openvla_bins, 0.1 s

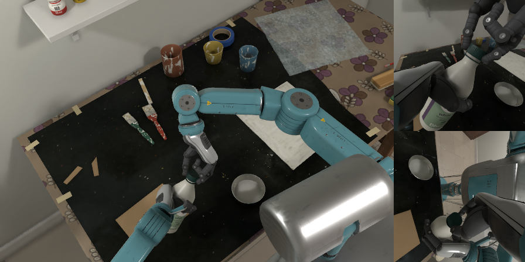R -13 121 1078, -41 77 49, 85 52 -12, 14, tips 14 28 124, 14 70 125, 6 45 63. L -29 200 1147, 61 25 76, 50 63 -60, 45, tips 16 -15 124, 20 -81 126, 3 -69 125. Camera 1222, -6 -58 -81

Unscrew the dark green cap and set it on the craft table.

128 128 128 142 99 109 0 128 128 128 128 129 129 128 128 128 128 128 128 128 128 128 79 128 128 128 128 128 128 128 128 128
